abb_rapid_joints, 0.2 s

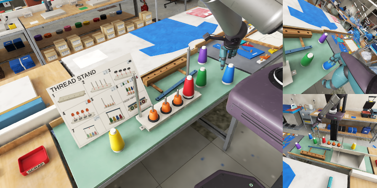R joints -36 58 -54 131 -36 -24 92, 422 -138 186, 0 0 -100, 69 -73 0, 58, tips 16 10 124, 24 83 126, 6 83 126, -10 40 66, -21 39 59. Torso joints 845. Base. Camera -110 528 690, 71 -29 -64, -46 -88 -11
MoveAbsJ [-35.6,58.0,-54.3,131.2,-36.1,-23.9,92.3], vmax, fine, tool0;
g_MoveTo 58.1;
Set_thumb [15.5,9.9,124.4];
Set_index [23.8,83.2,125.6];
Set_middle [6.1,82.8,125.6];
Set_ring [-10.1,39.8,65.8];
Set_little [-21.3,38.8,59.3];
Set_torso [845.3];
Set_base [0.0,0.0,0.0];

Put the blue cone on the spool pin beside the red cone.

MoveAbsJ [-22.0,60.5,-57.2,125.8,-45.1,-36.3,85.3], vmax, fine, tool0;
Set_thumb [15.6,9.4,124.4];
Set_index [23.7,84.0,125.6];
Set_middle [6.2,82.7,125.7];
Set_ring [-10.1,39.7,66.1];
Set_little [-21.1,38.8,59.4];
Set_base [-0.1,0.1,0.0];
